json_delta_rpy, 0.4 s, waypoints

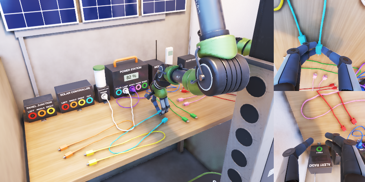R 418 -244 134, 17 0 -99, 0 100 0, 31, tips 0 -24 145, 12 23 146, -12 23 147. L 282 186 32, 1 -7 -100, 99 12 0, 10, tips 0 12 143, 12 -15 146, -12 -15 146. Base. Camera -452 679 584, 80 -40 -45, -47 -88 -4

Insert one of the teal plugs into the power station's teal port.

{"right": {"position": {"x": -0.2, "y": 0.0, "z": 0.1}, "thumb": {"thumb_x": 0.0, "thumb_y": -0.3, "thumb_z": -0.3}, "middle": {"middle_x": 0.0, "middle_y": 0.1, "middle_z": -0.1}}, "left": {"position": {"x": -0.6, "y": -0.6, "z": 22.1}, "grip": 0.00, "thumb": {"thumb_x": 0.0, "thumb_y": -35.6, "thumb_z": -25.0}, "index": {"index_x": 0.0, "index_y": 34.0, "index_z": -19.0}, "middle": {"middle_x": 0.0, "middle_y": 34.0, "middle_z": -20.0}}, "base": {"forward": 0.2, "left": 0.0, "turn_left": 0.0}}
